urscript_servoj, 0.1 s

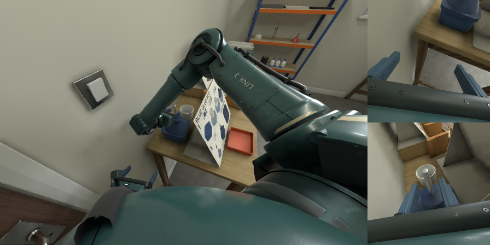R joints 103 4 -138 92 -116 98 -31, 530 -197 1033, 49 -77 -41, -84 -54 1, 40. L joints -17 13 -29 122 7 -42 -6, 373 26 907, 69 -50 -52, -59 -80 -1, 110. Torso joints 500. Base. Head -27 46. Camera 101 -36 1429, 62 -32 -72, -45 -89 0
servoj([1.7943, 0.0686, -2.4070, 1.6028, -2.0248, 1.7091, -0.5468]) # right
rq_move(162) # right
servoj([-0.3003, 0.2264, -0.5127, 2.1290, 0.1294, -0.7343, -0.1088]) # left
rq_move(0) # left
set_torso([0.500])
set_base([0.000, 0.000, 0.0000])
set_head([-0.4710, 0.8021])

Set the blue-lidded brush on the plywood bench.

servoj([1.7511, 0.1315, -2.3999, 1.5746, -2.1058, 1.6919, -0.5837]) # right
set_base([0.000, 0.000, 0.0001])
set_head([-0.4689, 0.8013])
